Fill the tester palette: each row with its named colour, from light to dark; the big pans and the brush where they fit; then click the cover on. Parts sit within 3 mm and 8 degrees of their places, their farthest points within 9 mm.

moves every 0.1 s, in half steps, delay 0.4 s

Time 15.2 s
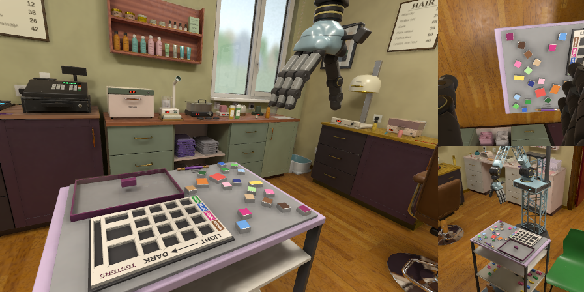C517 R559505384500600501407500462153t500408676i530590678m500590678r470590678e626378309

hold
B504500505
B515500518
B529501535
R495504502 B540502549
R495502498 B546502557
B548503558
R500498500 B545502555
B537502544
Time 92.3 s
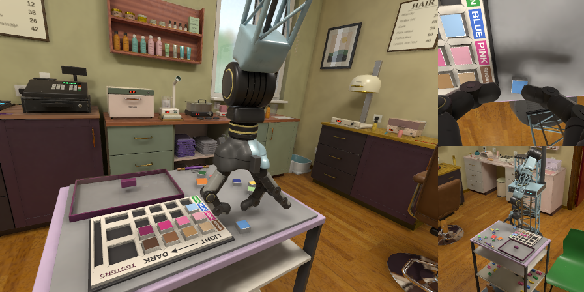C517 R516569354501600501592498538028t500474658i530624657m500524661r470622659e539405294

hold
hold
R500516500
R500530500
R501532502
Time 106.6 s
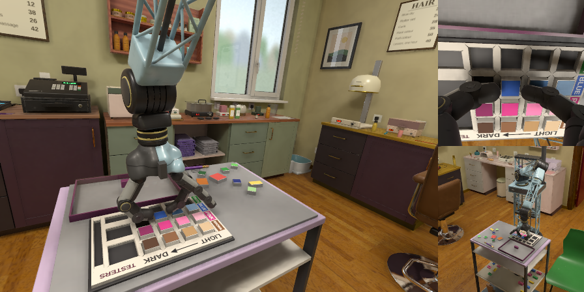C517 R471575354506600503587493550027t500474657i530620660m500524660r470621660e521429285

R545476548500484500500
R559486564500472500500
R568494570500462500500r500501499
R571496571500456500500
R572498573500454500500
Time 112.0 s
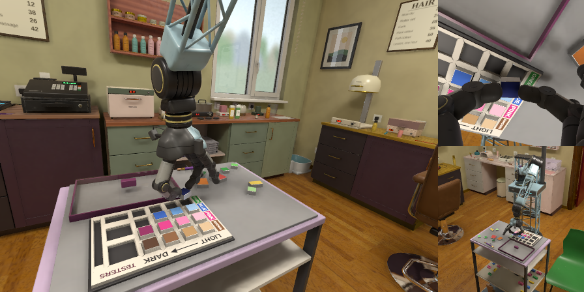C517 R478568366508599508563489577021t500476658i530601673m500520660r470600674e526422292

R465508465502528499500
R481510482500520500500
R493508494
R497502499499502503500
hold
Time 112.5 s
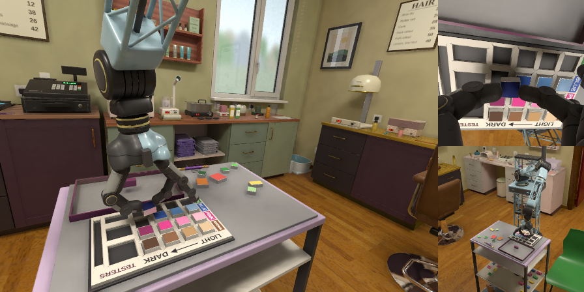C517 R464568351511599507582487555021t500476658i530601673m500520660r470600674e521431279

hold
R500508500
R500518500i500502500m500497499r500502498
R500520500t500502499i500504498r500504497
R501518502i500506497r500506496
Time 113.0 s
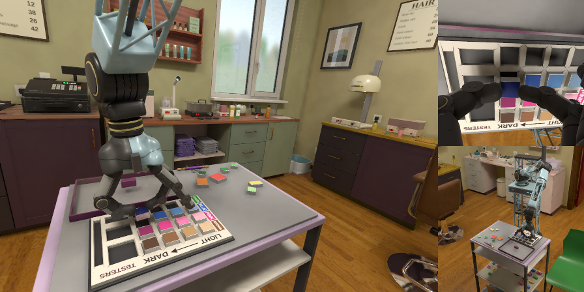C517 R462570350510599506586488550021t500476658i530601673m500520660r470600674e519433278

R501514502i500506496m500498499r500507496
R501510502i500506496r500507496
Ri500505497r500506497
R502500499i500505497r500505497
hold
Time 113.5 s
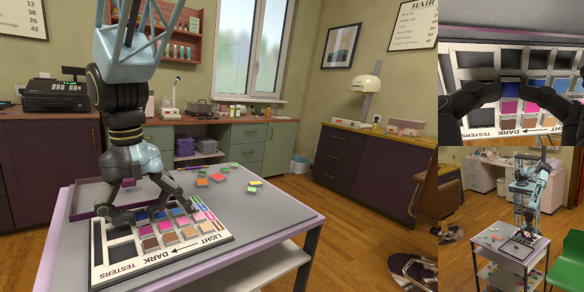C517 R462574350510599506586488550021t500476658i530605671m500520660r470605671e518435279

Ri500503498r500502498
Rt500501500i500501499m500499500r500501499
Ri500499500r500500501
Rt500499500m500501500r500499501
Ri500499501
Rt500498500m500502500
Rt500497500i500505497m500504500r500505497
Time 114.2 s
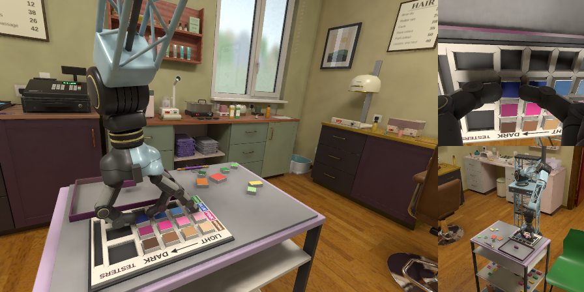C517 R462575350510599506586488550021t500476658i530613666m500520660r470613666e518436279

Rt500498500i500508494m500503500r500509493
Ri500510493r500510492
R500498500i500508494r500508494
R503486501i500505496r500505496
R510474507i500502498
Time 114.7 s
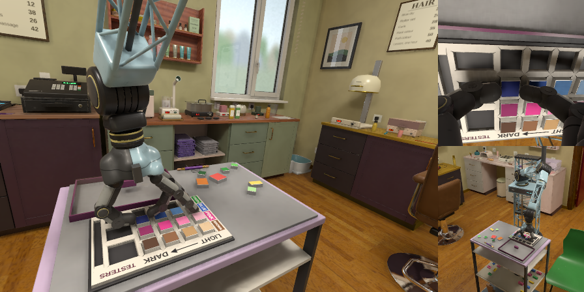C517 R462575350510599506586488550024t500475658i530613666m500522660r470613667e518436279

R531470521500492500500i500501499r500501499
R556476537500484500500i500502498
R573486546500478500500i500504496
R582494551500476500500
R584498552500474500500r500502498
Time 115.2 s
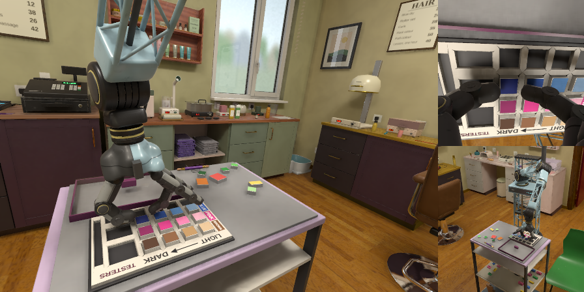C517 R463572350510599506586488550027t500474658i530623659m500524660r470624658e519434279

R585498554499474498500i500504496
R584498552499474498500i500503497
R584500552500472500500
R587500553500472500500e532468553
R585498554500474500500
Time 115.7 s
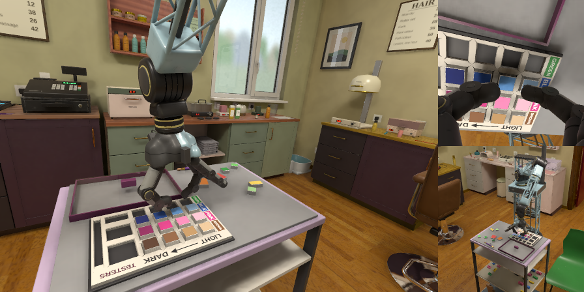C517 R482569363508599508574489566027t500473658i530622660m500524660r470623659e526422288

R584500552500474500500
R584500552500474500500
R585500554500474500500i500503497
R583500553500474500500
R575502546500474500500
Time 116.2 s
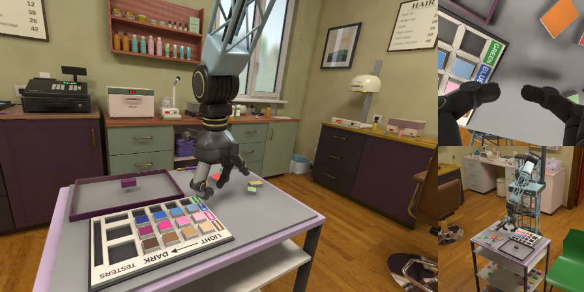C517 R505569378506599510555489583027t500473658i530621660m500524660r470623659e534413304

R561504539500474500500i500503497
R540508526500480500500
R522510514500486500500
R509506505i500503497
hold
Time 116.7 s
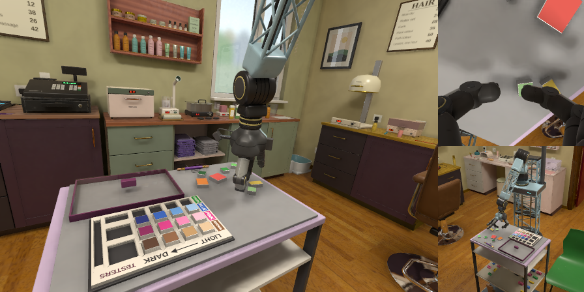C517 R528569393503599511530488595027t500473658i530620661m500524660r470623659e550405326

Ri500503497
Ri500503497
R500502500i500503497
R499514503
R498528505i500505496
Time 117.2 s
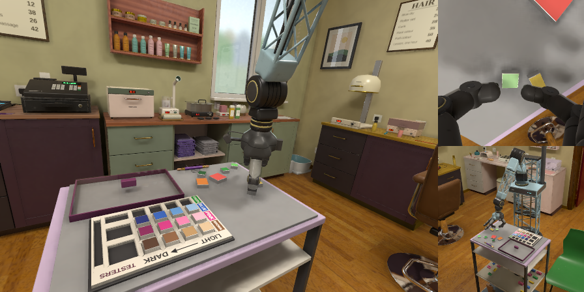C517 R532571396502599512521488597027t500473658i530618663m500524660r470623659e552405329

R499530503i500506495
R500524500
R502512499i500505496
Ri500505496
Ri500505496
Ri500504497
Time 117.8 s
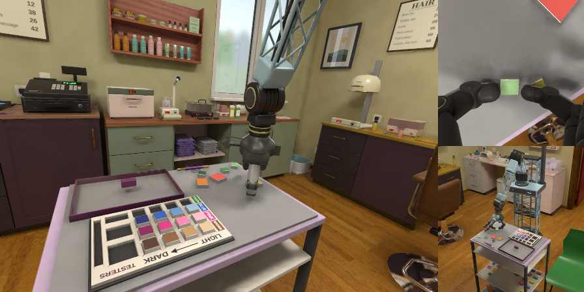C517 R532576397502599511521488597027t500473658i530618663m500524660r470623659e550409332

Rt500502500m500499500r500502498
Rt500505500m500495500
Rt500505500
Rt500504500m500495500
Rt500500499m500498499r500502498
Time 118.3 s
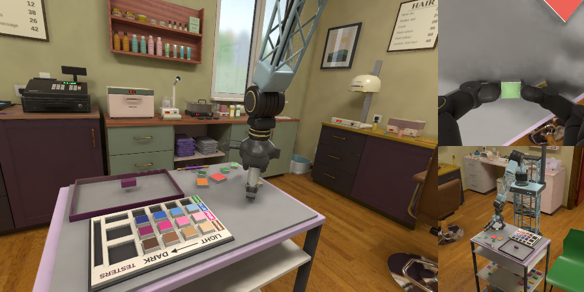C517 R532577397502599512521488597027t500474658i530624658m500523660r470623659e550410333

Rt500501498i500497502m500495497r500499501
R500500500i500493506r500495504
R497484499t500503498i500492507m500495498r500493505
R492468497t500503499i500494504r500493505
R470460487500508500500i500496503m500496499r500492505
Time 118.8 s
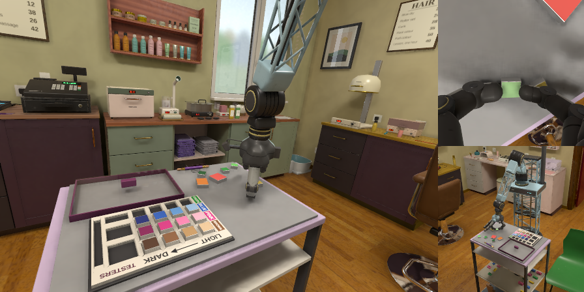C517 R532577397502599512521488597021t500476658i530624658m500521660r470622660e550410333

R445460474498518501500i500496502r500492505
R420472463498530501500i500494504r500492505
R407486458496540502500t500503499i500495503m500495498r500492505
R402496456495548502500i500494504r500492504
R400500457495550502500
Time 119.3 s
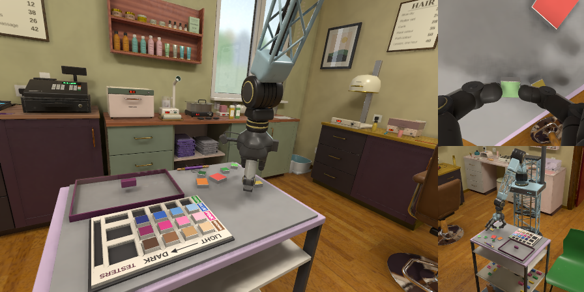C517 R528571395502599511525489596021t500476658i530613667m500520660r470612667e550407328

R402500456495550502500
R404502455497550503500
R415502461497546503500
R431504467497538503500
R454508481497528503500
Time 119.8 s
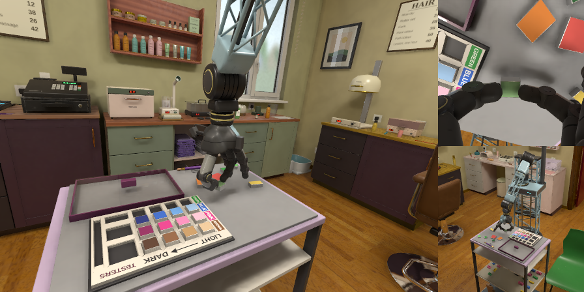C517 R503568383504600506562493578021t500476658i530605672m500520660r470600673e537412311

R475510489497518503500e487520490
R491508495e493512494
Re497502499
hold
hold
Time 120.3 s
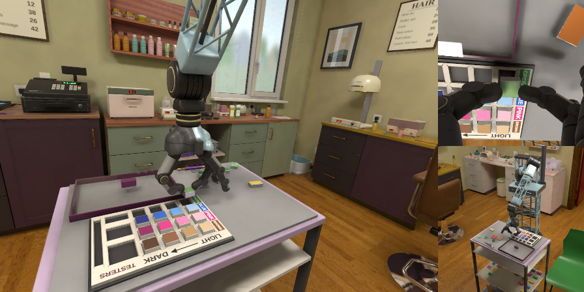C517 R484569374503600501586497550020t500476658i530604672m500520660r470600673e527423300

R501510502
R501518502i500501499m500496498r500503499
R502522504t500502499i500502498m500497499r500505498
R501518502i500503498r500506497
R502514499i500504497r500506497
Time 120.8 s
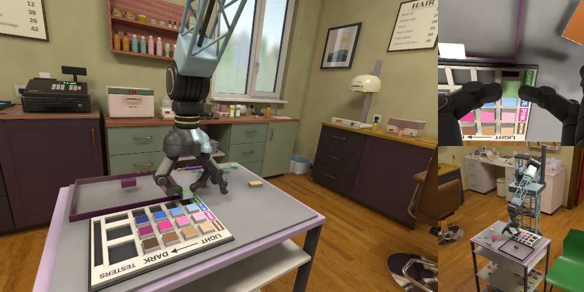C517 R484570373502600501586498550020t500476658i530604672m500520660r470600673e527423300

R501510497i500505497m500498499r500506496
Ri500505497r500506496
R500502500i500504497r500505497
Rt500502500i500503498
Ri500503498r500503498
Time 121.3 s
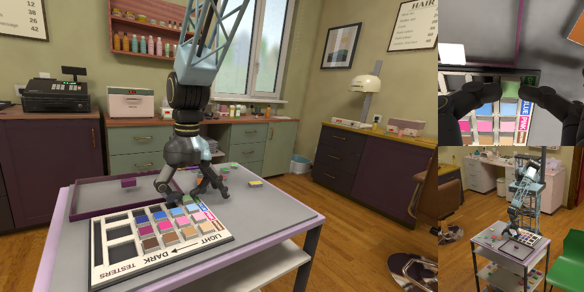C517 R484575374502600501586498550021t500476658i530608669m500520660r470608670e525426302

Rt500501500i500502499r500501499
Ri500499501m500499500r500499500
Rt500500499i500497502m500501500
Rt500499499
Rt500498500m500502500
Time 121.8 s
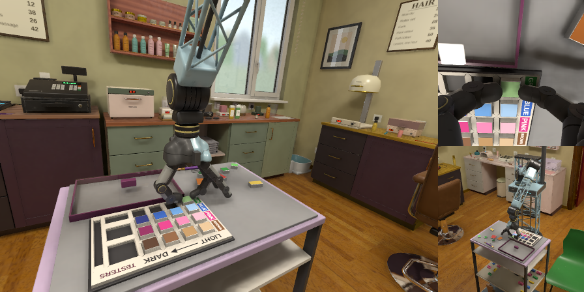C517 R484575374502600501586498550020t500476658i530613666m500520660r470613666e525426302

hold
Rt500498500i500506496m500503500r500505497
Ri500510493r500508494
Ri500511492r500509493
Ri500508493r500507494
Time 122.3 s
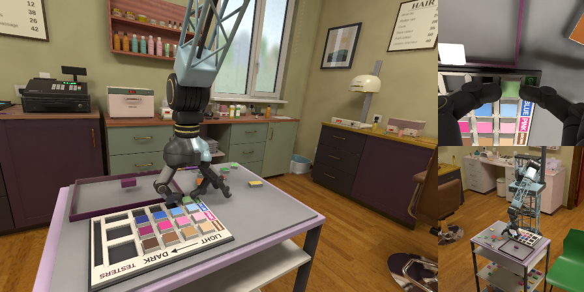C517 R484575374502600501586498550023t500475658i530611668m500521660r470612666e525426302

R501498502r500505496
R502484505i500504496r500504497
R507470512500498500500
R522470536500490500500
R536478563500482500500
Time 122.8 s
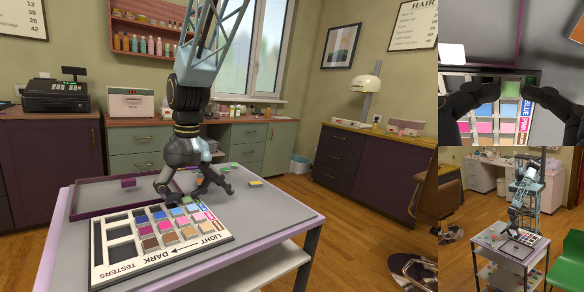C517 R484575374502600501586498550026t500474657i530621660m500524660r470622659e525426302

R547486586500476500500
R552494593498470501500
R555500596498468501500
R556500598500468500500
R556498598500468500500
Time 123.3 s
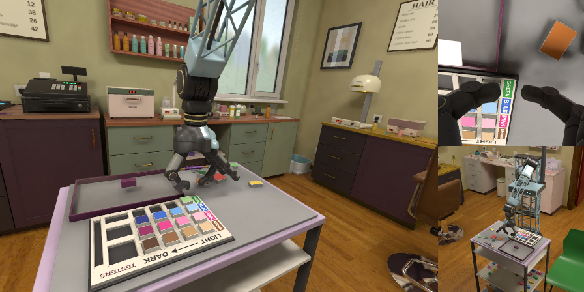C517 R491569386502600502580498560027t500474658i530621661m500524660r470625657e530422310

R555500596501468502500
R554502598501470502500
R554500597501470502500e535518570
R555500596500468500500
R555500594500468500500
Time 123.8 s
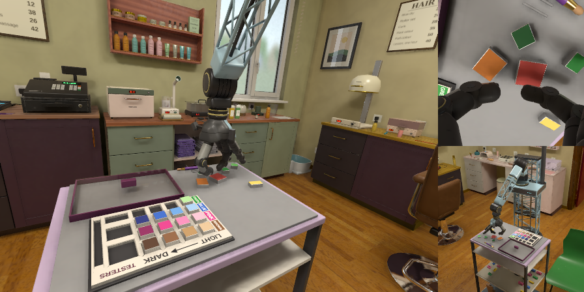C517 R505569413501600501557498582027t500474658i530621661m500524660r470625657e539424333

R549502586501468502500
R540504570501470502500
R527508545500476500500
R513512525500484500500
R505508511503492501500
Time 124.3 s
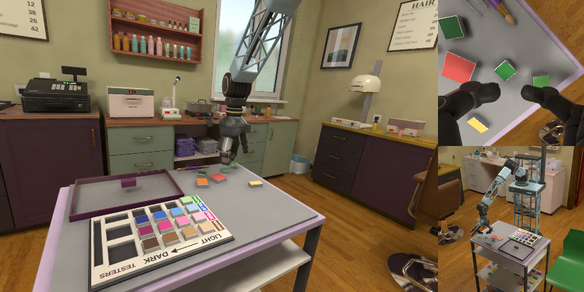C517 R519569439501600501530498595027t500474658i530621661m500524660r470625657e549429352

hold
hold
R499498498
hold
hold
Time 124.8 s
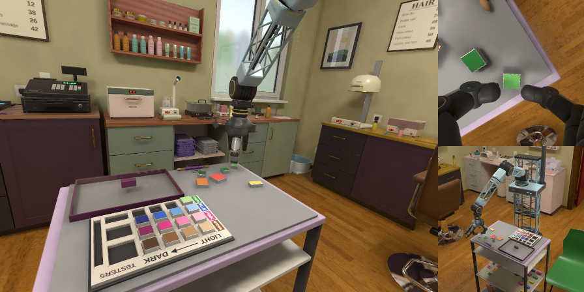C517 R523571446500600502517498599027t500474658i530621661m500524660r470625657e553432358

hold
R499498498
hold
hold
hold
R502516504
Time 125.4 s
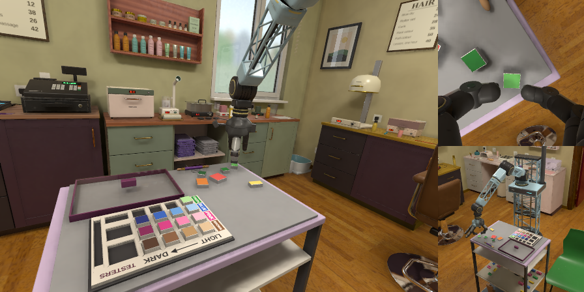C517 R523571446500600502517498598027t500474658i530621661m500524660r470625657e553432358

R501530506
R500532504
R500522500
R500510500500500500500
hold
hold
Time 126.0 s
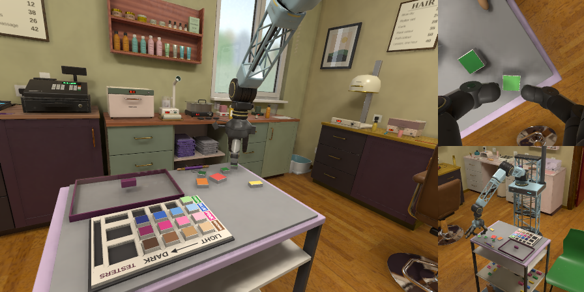C517 R522574446500600502517498598027t500474658i530621661m500524660r470625657e553434359

hold
Rt500502500i500504496m500498500
Rt500505500m500495500
hold
Rt500504500m500495500
Rt500499500i500504496m500498499
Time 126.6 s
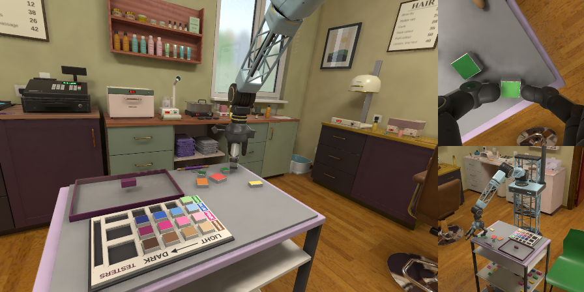C517 R522577446500600502517498598027t500474658i530621661m500524660r470625657e552436360

Rt500501498i500501499m500495497r500496503
R499500498i500497502r500492507
R499486498t500503498i500495504m500495498
R495468493500502500500i500496503r500492506
R483458471500508500500i500498501r500493505
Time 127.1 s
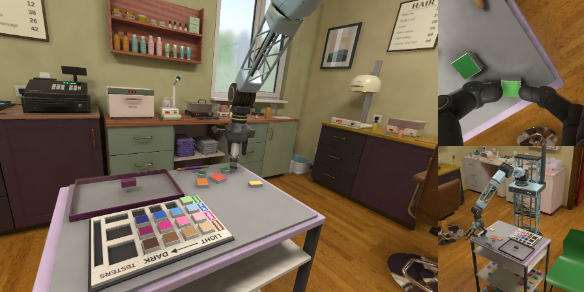C517 R522577446500600502517498598021t500476658i530620661m500520660r470625657e552436360

R466462443499516498500r500494504
R450474422501522497500i500501499r500492505
R443488411501526497500r500492505
R442496408501528497500i500504497r500493504e451484423
R442498408501528497500r500494503e450490422
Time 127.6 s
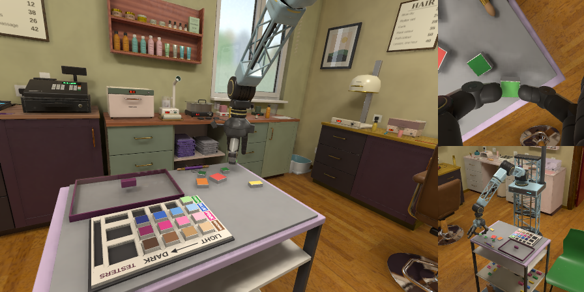C517 R519569440500600502524498597021t500476657i530608670m500520660r470613667e550429353

R441500406502528499500e454490422
R442500408502528499500r500496502
R442498408501528497500
R440498409501528497500
R439500407501528497500
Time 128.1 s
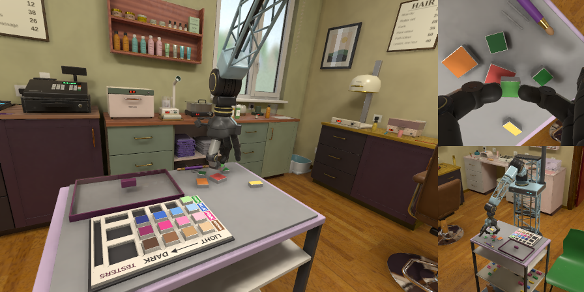C517 R505568417502600503545496589021t500476657i530606672m500520660r470603672e541425337

R442500408501528497500
R441500406502528499500
R442500410502528499500
R449502420501526497500
R457506434501526497500
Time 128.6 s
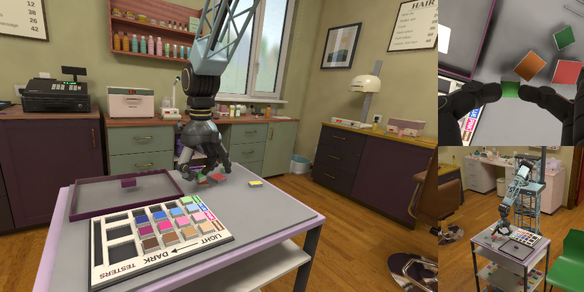C517 R488568389505600504570494572021t500476657i530606672m500520660r470601673e529424311

R472508456502522499500e482518455
R484510474500514500500e489514474
R494506492500506500500e494508492
R500504500e499502498
hold
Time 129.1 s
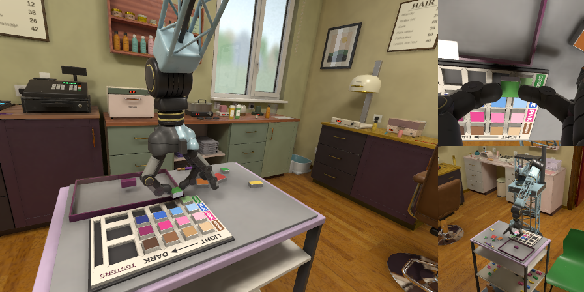C517 R476568370507600504584492554021t500476657i530606672m500520660r470600673e524426296

hold
hold
hold
hold
hold
R501500502
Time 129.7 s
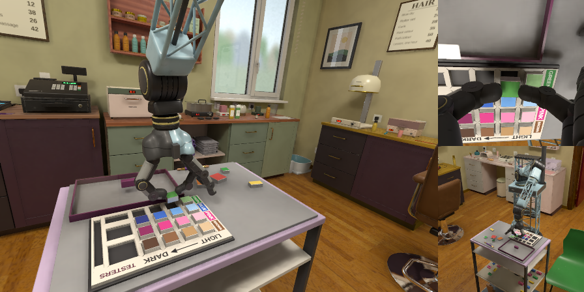C517 R475570368507600504586492550021t500476657i530606672m500520660r470600673e523428292

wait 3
R500510500t500503499i500506496m500497499r500501500
R500518500500502500500i500507495r500503499
R500522500t500502499i500508494m500498499r500505497
R500518500i500507495m500498499r500506496
R500514500i500508494r500506496
R500510500i500508494r500506496
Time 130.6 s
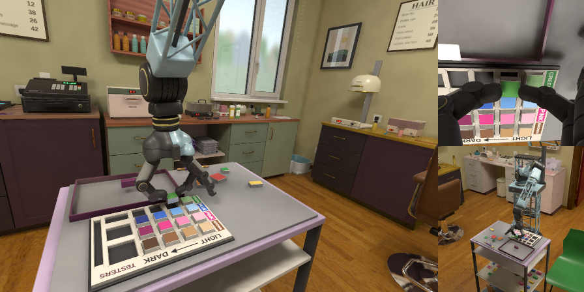C517 R475571368507600504586492550021t500476657i530607671m500520660r470601673e522429293

Rr500505497
Ri500506495r500504497
Rt500501500r500504498
Ri500505496r500503498
Ri500504497m500499500r500501499
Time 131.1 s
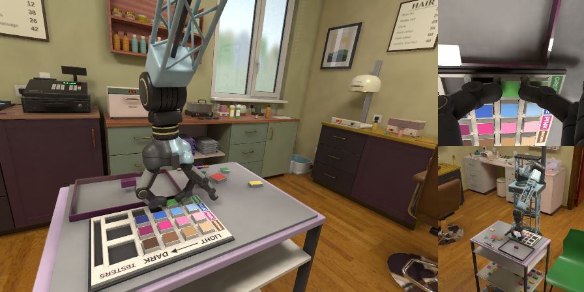C517 R475575368507600504587492549021t500476657i530613667m500520660r470609668e521432294

Ri500501499r500498501
Rt500499500i500499501m500501500
hold
Rt500498500m500502500
Rt500497500i500504497m500504500r500505497
Rt500498500i500507494m500503500r500509494
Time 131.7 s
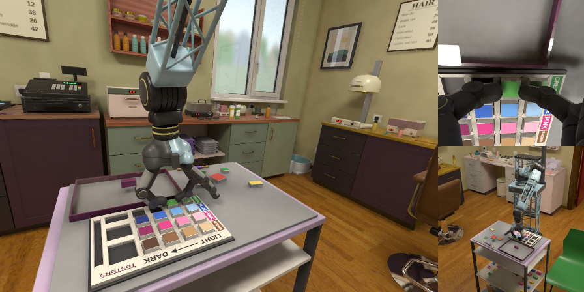C517 R475575368507600504587492549021t500476658i530616665m500520660r470613666e521432294

Ri500507494r500508494
R503498501i500505496m500502500
R503486503r500502498
R507472510r500502498
R518468531i500504497r500502498
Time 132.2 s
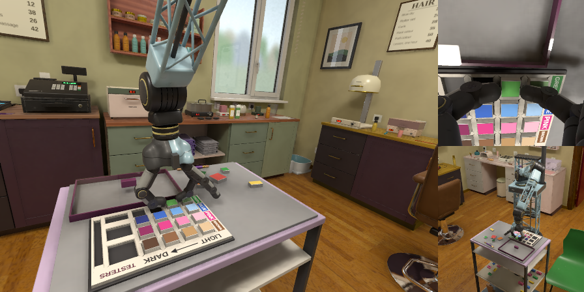C517 R475575368507600504587492549026t500474658i530617664m500523660r470617663e521432294

R534474557499502503500i500503497r500503497
R547486576i500503497m500499500r500507494
R552494584498504501500
R553498586498504501500
R554500588499504503500r500505496e517504563
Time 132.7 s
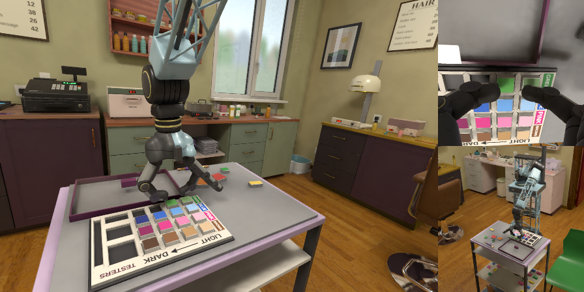C517 R478570373507600504587492549028t500474657i530622660m500525660r470617664e524428298

R554498588499504503500e516508561
R552498588499504503500
R554500588501504502500
R556502587501504502500
R553500586499504503500
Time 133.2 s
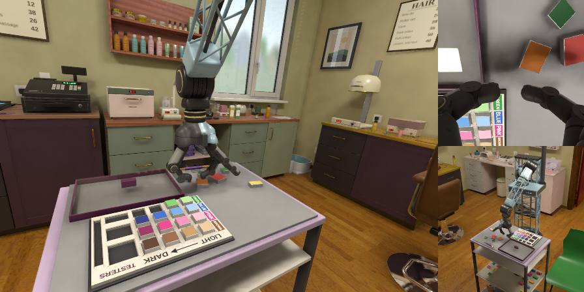C517 R490569394505600502588494547027t500473658i530624657m500524660r470623659e527428312

R551502585499504503500
R547502576
R538506562499504503500
R525508541
R515510524501502502500
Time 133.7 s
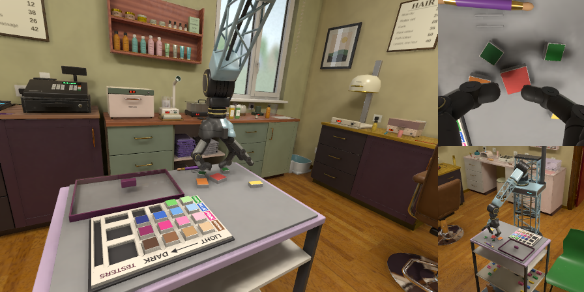C517 R504569417504600501590496543027t500473658i530624657m500524660r470625657e533431330

R505506507
hold
R500500500
hold
R500502500
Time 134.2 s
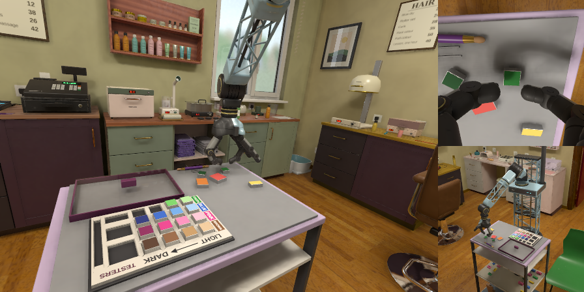C517 R512571432502600500591498541027t500473658i530624657m500524660r470625657e538435342

R499514503
R501528506500502500500
R502530505
R501522502
R500510500
hold
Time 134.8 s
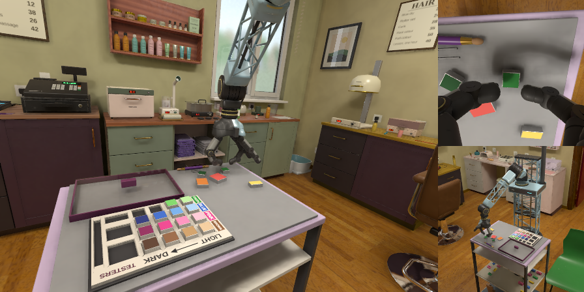C517 R512572433502600501591498541027t500473658i530624657m500524660r470625657e538436342

hold
hold
Rt500503500m500496500
Rt500505500m500495500
Rm500495500
